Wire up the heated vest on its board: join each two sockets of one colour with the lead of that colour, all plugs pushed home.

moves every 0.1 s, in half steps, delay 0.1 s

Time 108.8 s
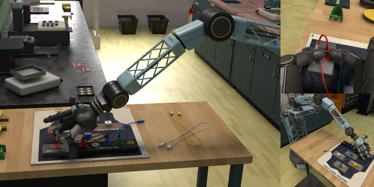C521 R427693624421555474467497594006t500484658i530606672m500513660r470594676e574590667

R500508500
R500510500
R500508500
R501508502
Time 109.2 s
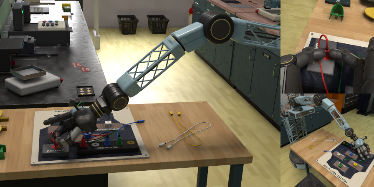C521 R426695624421555474467497594006t500484658i530606672m500513660r470594676e574591667

Rt500507497i500502498m500488494r500501500e499504496
Rt500508496m500486492
Rt500510495m500484491
Rt500511494m500482489
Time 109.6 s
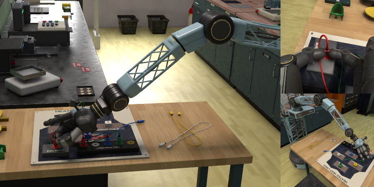C521 R427695624421555474467497594005t500484658i530602674m500512660r470595676e574592666

Rt500513493m500479487
R499506498t500513492m500478486
R499510498
R497514500
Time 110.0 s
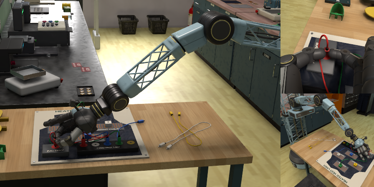C521 R427695624421555474467497594005t500484657i530602674m500512660r470595676e574592666

R497516500
R497520500500500497500
R499522498
R497524500
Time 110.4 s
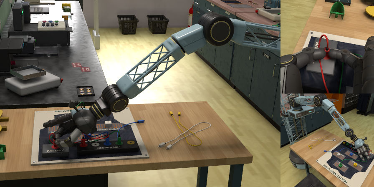C521 R426697624421556474467498594005t500484657i530602674m500512660r470595676e573594667

R497522500500500500500
hold
hold
hold
R500512500t500512494i500503498m500480489r500503499
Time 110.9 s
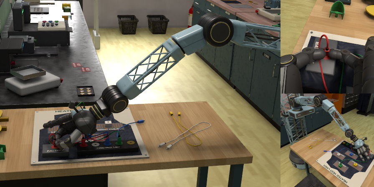C521 R426697624421556474467498595005t500484657i530602674m500513660r470595676e573594667

R500502500t500505497i500513492m500490494r500514493
R497500500t500498500i500520485m500501499r500523486
R499498498t500496501i500518487m500506500r500522486
R506494501t500495501m500506500r500516489
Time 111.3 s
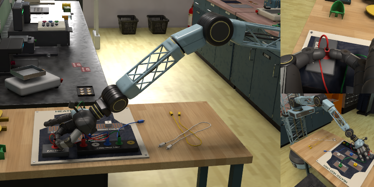C521 R426697624421556474467498595009t500483657i530614666m500515660r470615665e573593667

R514486505m500505501r500510492
R527470510502496503500t500498500i500505496m500502500e513450490
R538454511506492505500i500505496e522428486
R551442514516482511500i500505496m500499500e530412493
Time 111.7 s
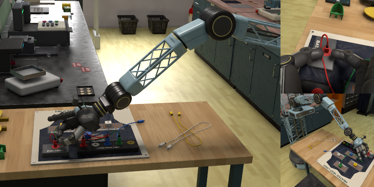C521 R432691626421555473465495593016t500479658i530620661m500519660r470624658e576583665

R560438517524472515500i500505496e534408495
R569442518532462519500
R570448517537456522500
R570458517538454524500i500502498
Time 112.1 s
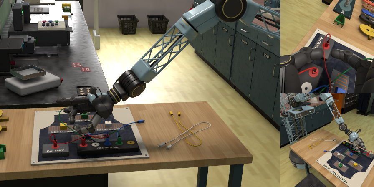C521 R446678629421550464445469578016t500479658i530623659m500518660r470625657e584565663

R569466515538454524500
R568472517541452524500e528454491
R568474517541452524500
R566480515539452526500
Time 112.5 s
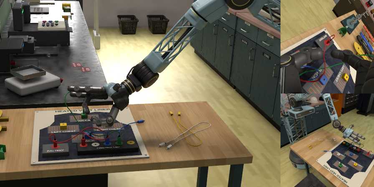C521 R461672633426548453433439543016t500479658i530623659m500518660r470625657e590554661

R565482516539452526500
R564486515539450526500
R564488515541450524500
R564490515541452524500
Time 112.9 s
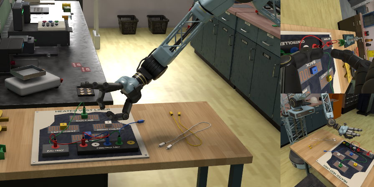C521 R475668636435550442440420499016t500479658i530623659m500518660r470625657e595547661

R562492513539452526500
R562496513539450526500
R562498513541450524500e521482484
R562500513541452524500e523482480
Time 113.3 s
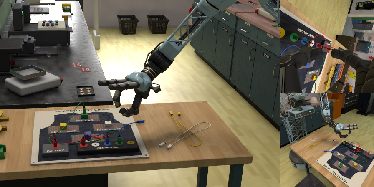C521 R489667639446556437464417457016t500479658i530623659m500518660r470625657e599542658

R564502512541452524500e522480483
R562506513541452524500e522480483
R562508513541452524500e523482480
R563510510541450524500
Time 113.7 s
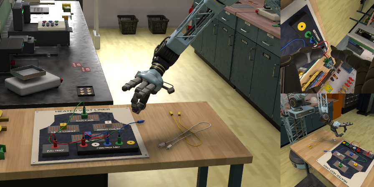C521 R502668642456565438500431428016t500479658i530623659m500518660r470625657e605538654

R563514510541450524500
R561522512541452524500
R561526512541452524500
R564536512541452524500
